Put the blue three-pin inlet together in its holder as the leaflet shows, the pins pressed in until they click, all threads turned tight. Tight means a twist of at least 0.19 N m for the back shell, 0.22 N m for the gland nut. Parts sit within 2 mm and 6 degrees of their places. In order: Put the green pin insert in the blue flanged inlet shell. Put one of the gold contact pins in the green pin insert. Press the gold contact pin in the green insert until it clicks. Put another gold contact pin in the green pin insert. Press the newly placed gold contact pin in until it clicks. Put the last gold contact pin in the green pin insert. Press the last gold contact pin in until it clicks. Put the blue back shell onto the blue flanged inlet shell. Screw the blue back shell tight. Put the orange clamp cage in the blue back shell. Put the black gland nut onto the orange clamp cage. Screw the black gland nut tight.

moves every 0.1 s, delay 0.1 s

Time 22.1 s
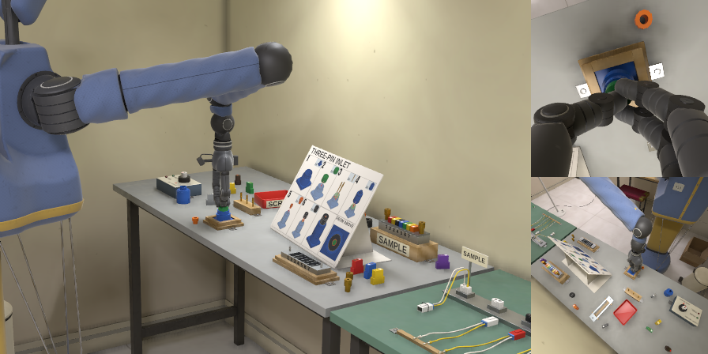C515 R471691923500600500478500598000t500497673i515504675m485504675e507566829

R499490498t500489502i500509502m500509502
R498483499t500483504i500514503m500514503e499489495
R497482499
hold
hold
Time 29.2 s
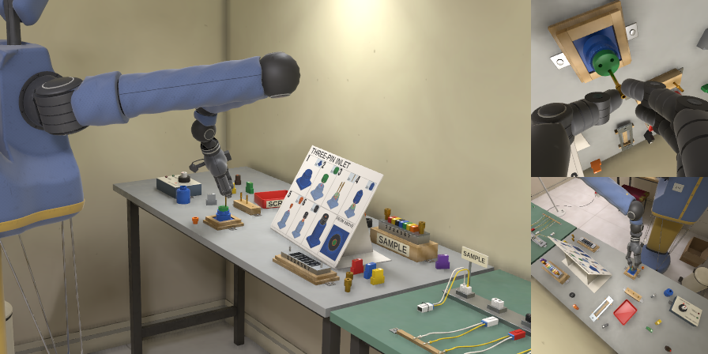C515 R474683923526586544476462589006t500492675i515511675m485530678e510569802

R498503500
R498503500
R498503500
R499503500
R499504500
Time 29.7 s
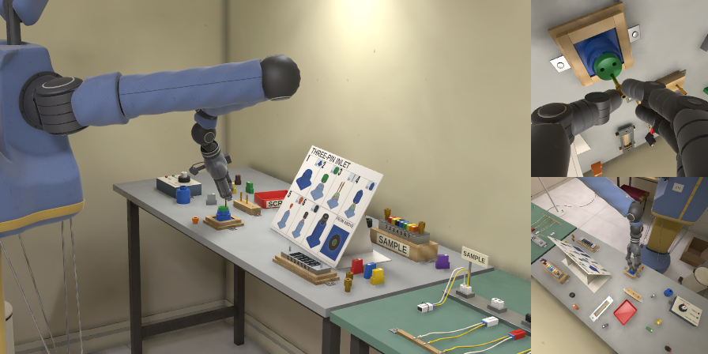C515 R474685923526586544476462589006t500492675i515511675m485530678e511571802

R498504500
R498504500
R498504500
R498505500
R498505500
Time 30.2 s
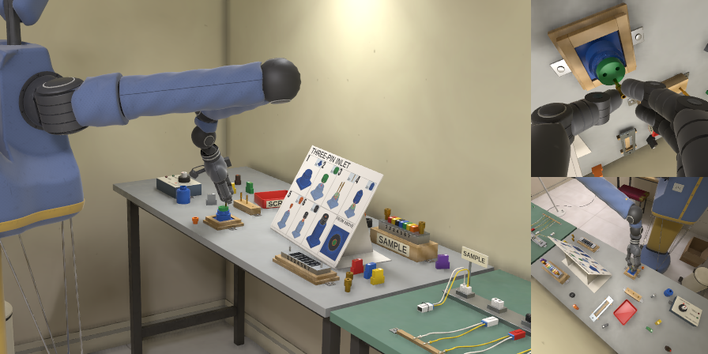C515 R474688923526586544476462589006t500492675i515511675m485530678e511573803

R499504500e500502500
Re500501498
R499499500
hold
hold
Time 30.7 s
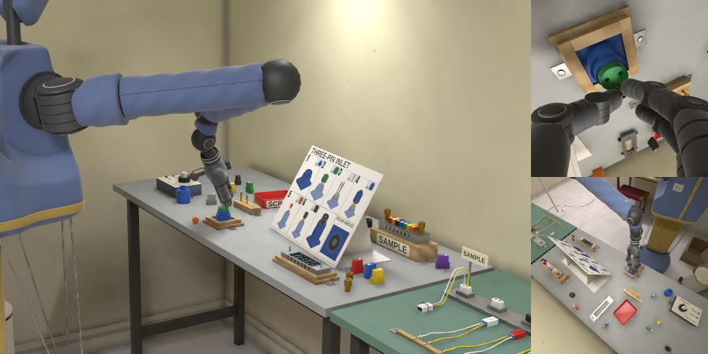C515 R474690922526586544476462589006t500492675i515511675m485530678e511574803

Rt500495500i500503499
Rt500496499
Ri500503499
Rt500495500i500504500
Rt500493501
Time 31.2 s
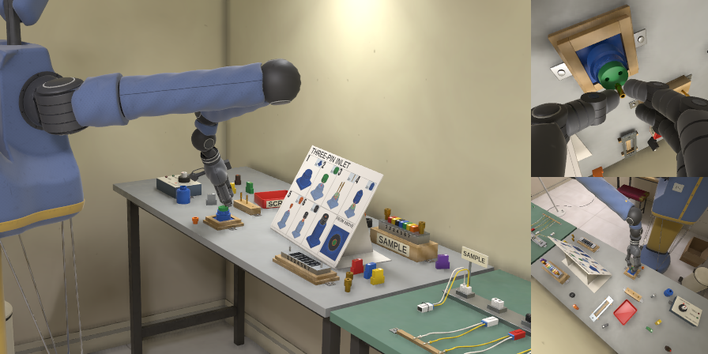C515 R474690922526586544476462589012t500488674i515514674m485530678e511574803

Rt500492503
Rt500492503
Rt500495503i500500501
Rt500496503
Rt500498502
Rt500498502
Rt500497502
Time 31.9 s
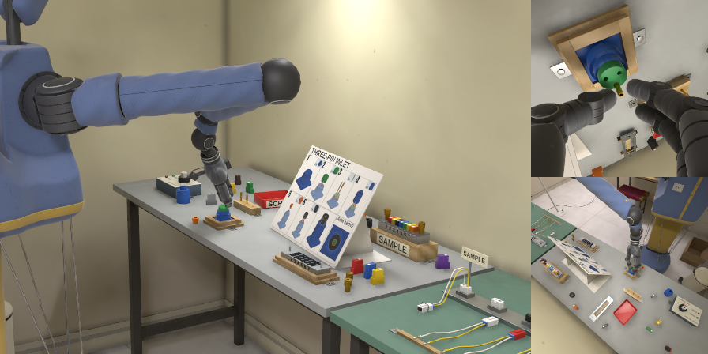C515 R474689922526586544476462589015t500486676i515517675m485530678e511573803

R499499500t500496502
R499492500t500494502
R500484499500498500500t500494502
R503485497500493500500t500498500i500500501
R506493494500489500500t500501499
R508500492500488500500i500500502
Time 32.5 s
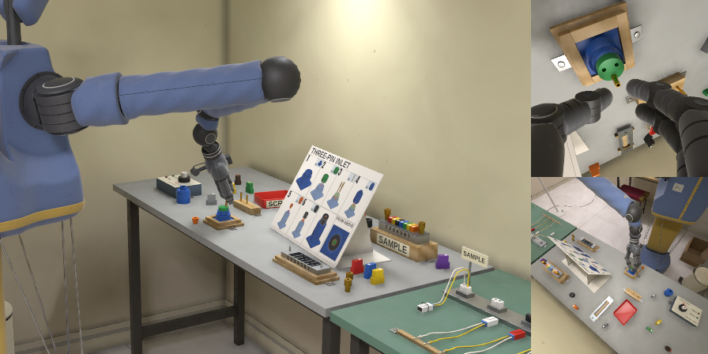C515 R475685922523586545471462588020t500481677i515517676m485530678e511573795

R507503494501489500500e499512466
R503507497501493501500e499510479
R501510500
R499511501i500499501
R499513501i500498502
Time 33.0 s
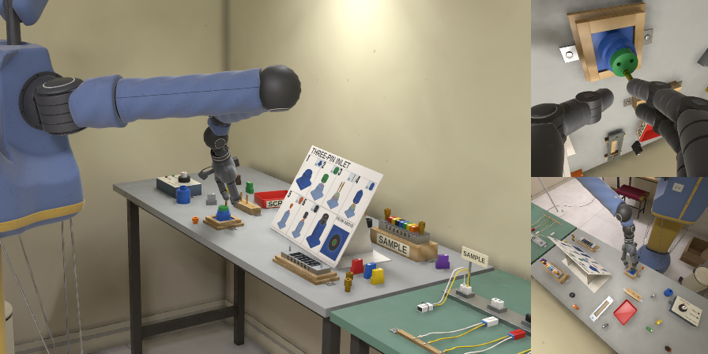C515 R478687920516586549460460583019t500482677i515517677m485530678e510576786

R499513500i500497503
Ri500494503
Ri500491502
Ri500490501
R499512500t500498500i500502500m500496500
